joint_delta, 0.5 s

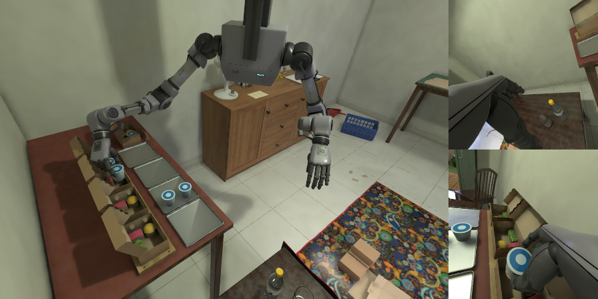R joints 28 35 73 60 -72 -20, 588 -445 926, -3 29 -96, 97 24 4, 31, tips 15 15 124, 23 78 125, 5 44 67, -12 41 59, -28 39 53. L joints -16 28 133 13 -67 20, 420 340 957, 18 0 -98, -98 0 -18, 96, tips 15 12 123, 26 -105 124, 5 -106 125, -16 -106 122, -40 -102 103. Torso joints 503. Base. Camera 1175 147 1583, -79 -18 -59, -25 97 5

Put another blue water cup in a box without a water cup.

R502484453496527460485t501506499i500494500m500500500r500499501l500500500 B500500500
